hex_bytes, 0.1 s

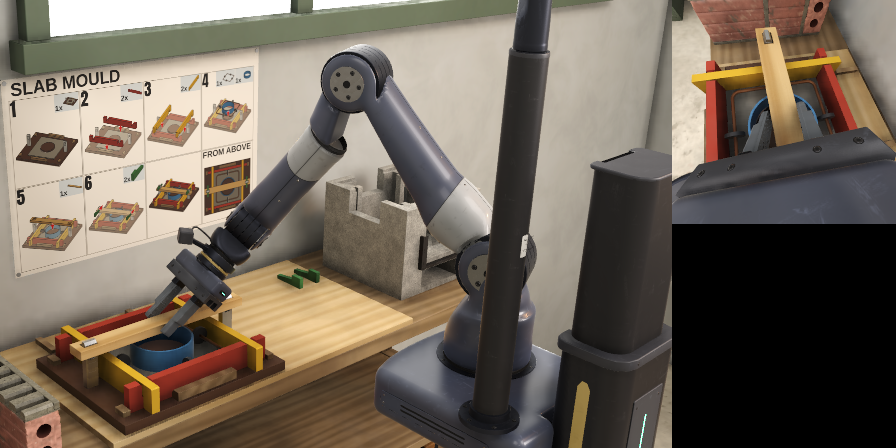R -268 772 1539, -64 68 -35, -66 -27 70, 38. Base. Camera 879, 2 35 94, 100 -4 0

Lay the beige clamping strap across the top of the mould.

7D77EF82C800800800FFF800800800
